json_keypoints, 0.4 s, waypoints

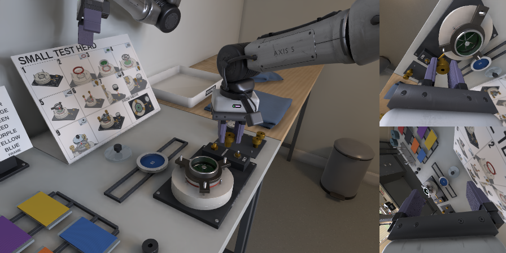R 375 43 315, 3 54 -84, 37 -79 -50, 94. L 33 267 144, 0 0 -100, 100 -8 0, 26. Base. Camera 204 797 464, -13 -87 -49, -99 11 6
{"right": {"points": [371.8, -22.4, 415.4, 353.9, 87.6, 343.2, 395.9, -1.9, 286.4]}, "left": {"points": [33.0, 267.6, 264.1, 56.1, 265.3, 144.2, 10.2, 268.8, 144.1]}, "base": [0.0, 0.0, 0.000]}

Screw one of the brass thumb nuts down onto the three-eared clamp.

{"right": {"points": [371.8, -22.8, 415.6, 353.9, 87.2, 343.2, 395.8, -2.4, 286.5]}, "left": {"points": [36.9, 271.9, 248.7, 54.6, 270.6, 128.7, 19.7, 272.5, 128.6]}, "base": [-0.1, -0.1, 0.000]}
